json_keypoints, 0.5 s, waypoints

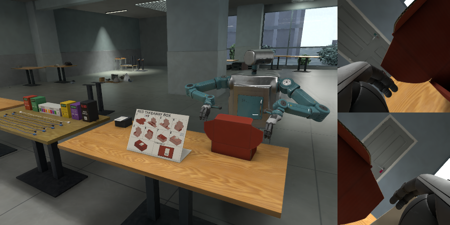R 601 -187 953, 61 7 -79, 78 11 62, 58, tips 15 10 124, 22 83 125, 4 83 125. L 565 227 909, 28 -2 -96, -96 6 -28, 57, tips 15 -11 124, 21 -83 126, 4 -83 125. Base. Camera 1921 440 1451, -78 -55 -29, -56 82 -3
{"right": {"points": [527.5, -195.7, 1047.0, 570.6, -191.3, 928.5, 631.3, -182.4, 976.6], "thumb": [15.2, 10.3, 124.3], "index": [21.5, 83.1, 125.3], "middle": [4.1, 83.4, 124.9]}, "left": {"points": [531.2, 229.1, 1023.9, 528.3, 229.3, 898.0, 601.6, 224.5, 919.5], "thumb": [14.7, -11.0, 124.4], "index": [21.0, -82.6, 125.7], "middle": [4.0, -82.6, 124.8]}, "base": [0.0, 0.0, 0.000]}

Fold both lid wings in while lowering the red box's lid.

{"right": {"points": [628.9, -194.9, 1056.8, 651.1, -190.4, 932.7, 718.3, -177.1, 969.6], "thumb": [15.3, 10.4, 124.3], "index": [21.6, 83.1, 125.2], "middle": [4.1, 83.5, 124.8]}, "left": {"points": [589.7, 244.5, 1052.2, 609.0, 241.9, 927.7, 677.2, 234.1, 962.0], "thumb": [14.8, -10.7, 124.4], "index": [21.0, -82.4, 125.7], "middle": [4.0, -82.8, 124.8]}, "base": [0.1, -0.2, 0.000]}
